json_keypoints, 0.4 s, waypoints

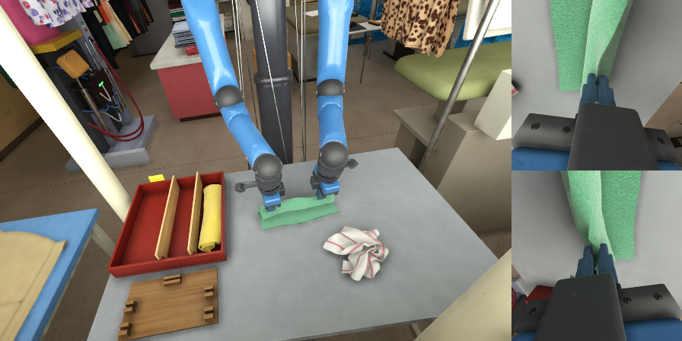R 467 -16 56, -22 -5 -97, 94 25 -23, 10. L 421 158 56, -24 -7 -97, -94 -25 25, 5. Base. Camera 1012 47 708, -74 -13 -66, -7 99 -12
{"right": {"points": [493.8, -9.7, 172.7, 453.1, -19.8, 59.3, 481.0, -12.5, 52.5]}, "left": {"points": [450.4, 165.8, 171.7, 409.5, 154.9, 58.7, 433.1, 161.1, 52.4]}, "base": [0.0, 0.0, 0.000]}

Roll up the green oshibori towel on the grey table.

{"right": {"points": [529.4, -1.0, 151.4, 475.4, -14.4, 43.1, 513.0, -4.6, 30.8]}, "left": {"points": [495.4, 176.7, 146.7, 431.6, 160.5, 44.4, 467.3, 169.9, 28.6]}, "base": [-0.1, 0.0, 0.000]}
